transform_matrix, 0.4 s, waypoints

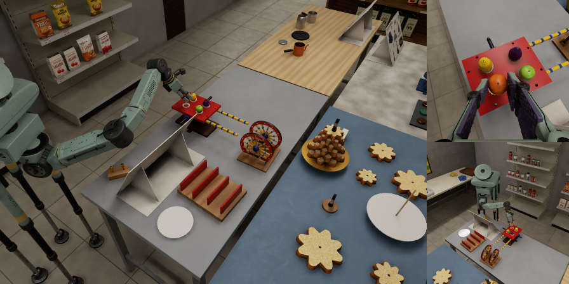R 727 517 203, 39 34 -85, 66 -75 0, 35. Base. Camera 1090 -729 1140, -12 70 -70, 99 17 0
matrix: 0.643 0.659 0.391 0.727 0.563 -0.752 0.342 0.517 0.519 0.001 -0.854 0.203; gripper: 0.035
base: 0.000 0.000 0.000

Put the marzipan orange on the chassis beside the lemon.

matrix: 0.643 0.661 0.387 0.720 0.564 -0.750 0.345 0.520 0.518 -0.004 -0.855 0.182; gripper: 0.034
